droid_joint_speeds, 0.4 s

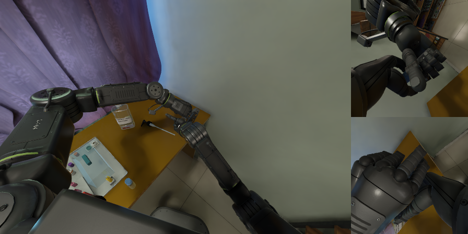R joints 25 3 -49 107 7 -70 156, 505 131 938, 47 87 -14, 41 -36 -84, 28, tips 13 -12 103, 17 30 60, 5 28 57, -9 26 54, -18 32 46. L joints 79 47 -92 98 122 -39 -95, 527 65 949, 44 -33 -84, 41 90 -14, 37, tips 13 -15 104, 20 -64 105, 5 -64 105, -8 -34 55, -18 -33 50. Torso joints 729. Base. Head 14 49. Camera 130 21 1397, 64 16 -75, 25 -97 0

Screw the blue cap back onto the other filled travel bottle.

[0.01, -0.01, 0.00, -0.01, 0.00, -0.03, 0.00, 0.64, 0.000, 0.000, 0.000, 0.000, 0.000, 0.000, 0.000, 0.000, 0.000, 0.000, 0.000, 0.000, 0.000, 0.000, 0.000, -0.11, -0.12, 0.03, -0.18, 0.00, 0.00, -0.11, 0.54, 0.000, 0.000, 0.000, 0.000, 0.000, 0.000, 0.000, 0.000, 0.000, 0.000, 0.000, 0.000, 0.000, 0.000, 0.000, 0.000, 0.000, 0.000, 0.000, 0.00, 0.00]
